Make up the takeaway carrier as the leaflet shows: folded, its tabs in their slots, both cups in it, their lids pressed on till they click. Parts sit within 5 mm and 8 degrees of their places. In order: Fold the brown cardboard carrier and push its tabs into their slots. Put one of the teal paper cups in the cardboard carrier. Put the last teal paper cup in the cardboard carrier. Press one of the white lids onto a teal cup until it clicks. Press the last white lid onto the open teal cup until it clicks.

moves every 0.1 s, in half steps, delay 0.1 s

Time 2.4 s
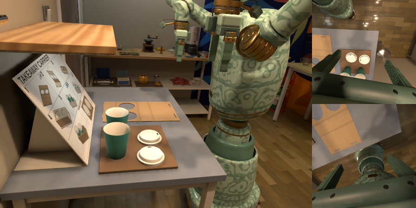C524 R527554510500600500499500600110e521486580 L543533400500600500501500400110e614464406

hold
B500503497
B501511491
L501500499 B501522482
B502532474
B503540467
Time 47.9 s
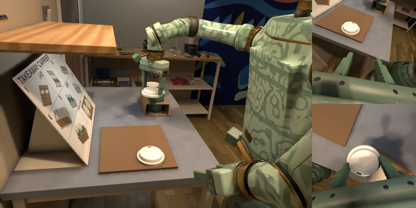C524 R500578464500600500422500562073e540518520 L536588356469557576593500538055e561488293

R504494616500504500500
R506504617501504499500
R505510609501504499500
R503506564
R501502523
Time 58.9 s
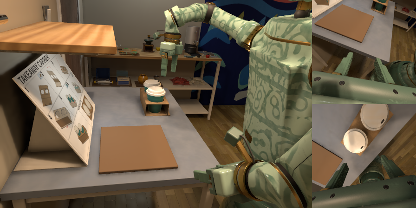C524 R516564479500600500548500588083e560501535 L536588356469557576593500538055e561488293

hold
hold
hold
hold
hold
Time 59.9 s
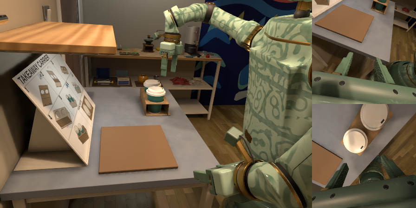C524 R516564479500600500548500588083e560501535 L536588356469557576593500538055e561488293

done
